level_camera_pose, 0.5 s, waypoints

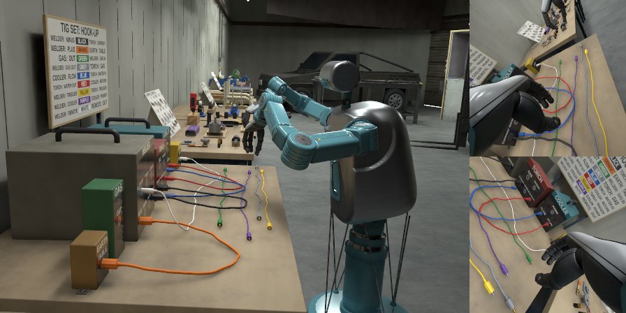R 95 311 2104, -3 99 14, -97 0 -23, 30, tips 15 24 124, 23 69 125, 6 69 126. L 81 342 1721, -2 100 3, 56 3 -82, 31, tips 15 -24 124, 24 -70 125, 6 -70 125. Base. Camera 1324, 1 21 98, 100 -3 0
R524578776497599514403500477030t500500500i500500500m500500500 L520585680498600503556503418031t500500500i500500500m500500500 B500500500

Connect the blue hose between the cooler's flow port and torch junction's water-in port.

R524578776497599514403500477029t500499500 L502619681498600503556503418031t500499500
